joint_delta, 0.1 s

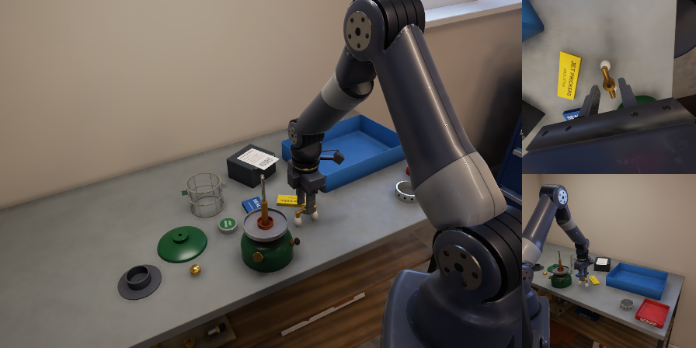R joints 43 49 89 0 42 -87, 391 -314 66, -1 0 -100, -69 73 0, 36. Torso joints 543. Base. Camera 232 449 710, 28 -77 -57, -95 -31 -6

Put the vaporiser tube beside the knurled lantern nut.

R493447502491550513500 B500500500
